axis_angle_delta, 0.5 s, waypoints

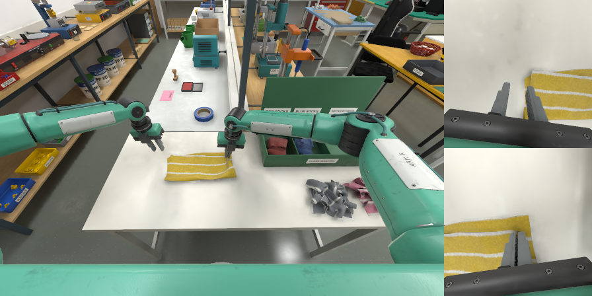R 623 -25 25, 0 13 -99, 4 -99 -13, 2. L 622 280 73, 0 -15 -99, -5 -99 15, 28. Base. Head 0 49. Camera 135 2 631, 66 0 -75, 0 -100 0

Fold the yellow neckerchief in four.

right position: 0.5 -0.1 -0.1; rotation: 1.00 0.02 0.02 4.5; gripper: 0.0
left position: 0.0 0.0 0.0
base: 0.0 0.0 0.0
